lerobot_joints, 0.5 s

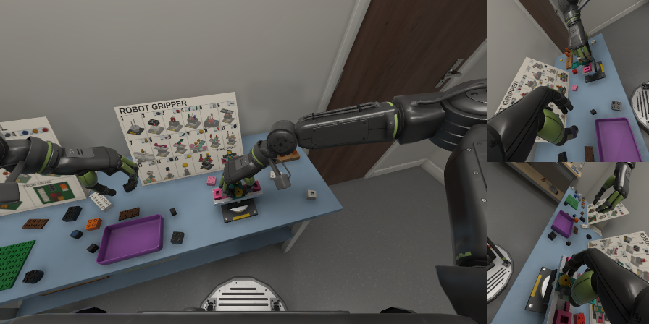R joints 103 28 -115 110 110 -34 -26, 377 16 951, 2 0 -100, -8 100 0, 29, tips 15 25 125, 24 69 125, 6 69 125, -10 40 66, -21 40 59. L joints 102 96 -93 129 106 -62 -19, 338 306 1037, 1 0 -100, -64 77 0, 31, tips 15 -24 124, 24 -70 126, 6 -70 125, -10 -40 66, -21 -39 59. Torso joints 437. Base. Head 0 49. Camera 100 2 1403, 66 0 -75, 0 -100 0
{"right_j1.pos": 102.8, "right_j2.pos": 28.2, "right_j3.pos": -114.6, "right_j4.pos": 110.3, "right_j5.pos": 110.4, "right_j6.pos": -33.8, "right_j7.pos": -26.4, "right_grip.pos": 30, "right_thumb_x.pos": 14.9, "right_thumb_y.pos": 25.1, "right_thumb_z.pos": 124.6, "right_index_x.pos": 23.7, "right_index_y.pos": 68.7, "right_index_z.pos": 125.4, "right_middle_x.pos": 6.5, "right_middle_y.pos": 68.9, "right_middle_z.pos": 125.4, "right_ring_x.pos": -9.7, "right_ring_y.pos": 40.2, "right_ring_z.pos": 65.9, "right_little_x.pos": -21.0, "right_little_y.pos": 39.6, "right_little_z.pos": 59.2, "left_j1.pos": 102.0, "left_j2.pos": 96.0, "left_j3.pos": -92.7, "left_j4.pos": 129.1, "left_j5.pos": 105.8, "left_j6.pos": -62.4, "left_j7.pos": -19.0, "left_grip.pos": 32, "left_thumb_x.pos": 14.9, "left_thumb_y.pos": -23.9, "left_thumb_z.pos": 124.3, "left_index_x.pos": 23.7, "left_index_y.pos": -70.1, "left_index_z.pos": 125.7, "left_middle_x.pos": 6.2, "left_middle_y.pos": -69.9, "left_middle_z.pos": 125.5, "left_ring_x.pos": -10.0, "left_ring_y.pos": -40.1, "left_ring_z.pos": 66.0, "left_little_x.pos": -21.5, "left_little_y.pos": -38.9, "left_little_z.pos": 59.5, "t1.pos": 436.6, "forward.pos": 0.0, "left.pos": 0.0, "turn_left.pos": 0.0, "pan.pos": 0.0, "tilt.pos": 48.7}

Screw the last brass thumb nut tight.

{"right_j1.pos": 88.1, "right_j2.pos": 17.4, "right_j3.pos": -95.6, "right_j4.pos": 86.4, "right_j5.pos": 125.4, "right_j6.pos": -77.8, "right_j7.pos": -84.9, "right_grip.pos": 30, "right_thumb_x.pos": 15.1, "right_thumb_y.pos": 24.4, "right_thumb_z.pos": 124.2, "right_index_x.pos": 23.6, "right_index_y.pos": 69.2, "right_index_z.pos": 125.4, "right_middle_x.pos": 6.5, "right_middle_y.pos": 68.4, "right_middle_z.pos": 125.2, "right_ring_x.pos": -9.7, "right_ring_y.pos": 40.2, "right_ring_z.pos": 65.9, "right_little_x.pos": -20.8, "right_little_y.pos": 39.6, "right_little_z.pos": 59.3, "left_j1.pos": 102.3, "left_j2.pos": 96.1, "left_j3.pos": -92.4, "left_j4.pos": 129.0, "left_j5.pos": 106.2, "left_j6.pos": -62.9, "left_j7.pos": -19.0, "left_grip.pos": 33, "left_thumb_x.pos": 15.5, "left_thumb_y.pos": -23.9, "left_thumb_z.pos": 124.6, "left_index_x.pos": 23.9, "left_index_y.pos": -70.3, "left_index_z.pos": 125.7, "left_middle_x.pos": 6.2, "left_middle_y.pos": -69.9, "left_middle_z.pos": 125.5, "left_ring_x.pos": -10.0, "left_ring_y.pos": -40.2, "left_ring_z.pos": 66.1, "left_little_x.pos": -21.1, "left_little_y.pos": -39.3, "left_little_z.pos": 59.1, "t1.pos": 433.8, "forward.pos": -0.1, "left.pos": 0.1, "turn_left.pos": 0.0, "pan.pos": -0.1, "tilt.pos": 48.7}
